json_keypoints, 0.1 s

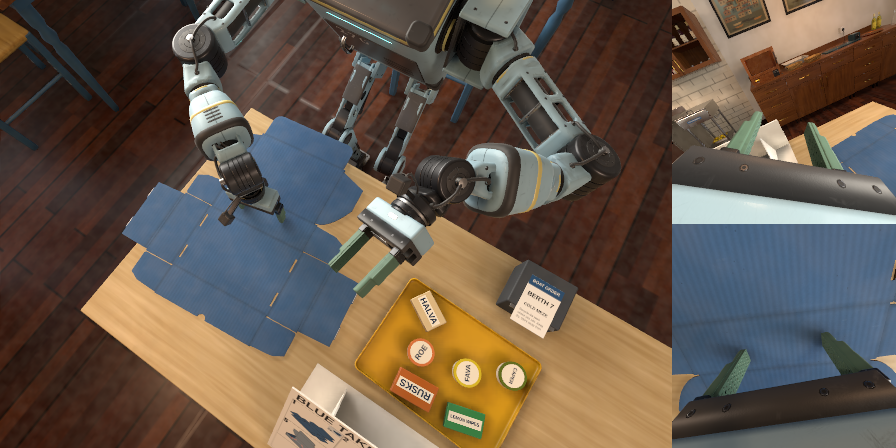R 588 -24 15, 0 0 -100, 21 -98 0, 100. L 670 289 362, 97 -22 -13, -25 -80 -54, 60. Base. Camera 776 349 946, -26 -20 -94, -54 84 -2
{"right": {"points": [587.4, -23.8, 135.0, 575.4, 35.0, 15.0, 600.7, -82.4, 15.1]}, "left": {"points": [554.3, 314.9, 377.4, 660.2, 256.7, 340.1, 680.5, 320.8, 383.4]}, "base": [0.0, 0.0, 0.000]}

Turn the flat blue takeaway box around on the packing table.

{"right": {"points": [591.6, -22.1, 130.0, 564.2, 32.3, 10.5, 619.9, -73.9, 9.6]}, "left": {"points": [552.5, 319.3, 359.9, 653.4, 264.9, 306.5, 675.9, 335.1, 337.4]}, "base": [0.0, 0.2, 0.000]}
